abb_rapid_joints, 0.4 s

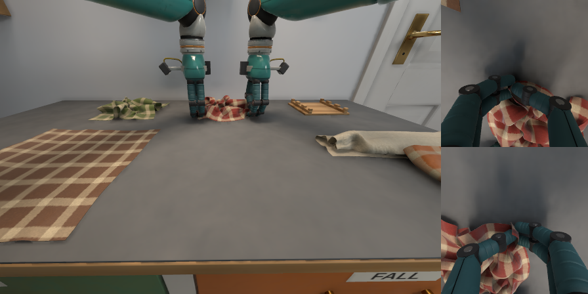R joints 103 32 -70 50 85 -87 -151, 644 -96 192, -1 1 -100, -98 -20 1, 0, tips 0 -5 138, 12 8 142, -12 9 142. L joints 105 30 -75 51 -93 85 54, 636 68 193, 0 0 -100, 98 18 0, 0, tips 0 4 138, 12 -7 142, -12 -9 142. Torso joints 405. Base. Head 0 30. Camera 189 0 335, 87 0 -50, 0 -100 0
T_ROB_R: MoveAbsJ [103.1,32.0,-70.5,50.2,84.6,-86.9,-151.5], vmax, fine, tool0;
T_ROB_R: g_MoveTo 0.0;
T_ROB_R: Set_thumb [0.0,-5.3,137.9];
T_ROB_R: Set_index [11.5,8.4,141.7];
T_ROB_R: Set_middle [-11.5,8.9,142.0];
T_ROB_L: MoveAbsJ [105.3,30.1,-74.5,51.2,-93.0,85.4,54.1], vmax, fine, tool0;
T_ROB_L: g_MoveTo 0.0;
T_ROB_L: Set_thumb [0.0,4.3,137.8];
T_ROB_L: Set_index [11.5,-7.3,141.8];
T_ROB_L: Set_middle [-11.5,-8.6,142.0];
Set_torso [405.0];
Set_base [0.0,0.0,0.0];
Set_head [0.0,30.0];

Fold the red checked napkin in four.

T_ROB_R: MoveAbsJ [103.4,31.1,-70.4,48.1,84.5,-86.8,-152.6], vmax, fine, tool0;
T_ROB_R: Set_thumb [0.0,-7.4,141.8];
T_ROB_R: Set_index [11.5,7.4,143.4];
T_ROB_R: Set_middle [-11.5,8.9,144.4];
T_ROB_L: MoveAbsJ [105.5,29.5,-74.5,49.5,-92.9,85.3,53.0], vmax, fine, tool0;
T_ROB_L: g_MoveTo 0.9;
T_ROB_L: Set_thumb [0.0,8.5,142.4];
T_ROB_L: Set_index [11.5,-9.3,144.2];
T_ROB_L: Set_middle [-11.5,-9.8,145.1];
Set_base [0.0,-0.2,0.0];
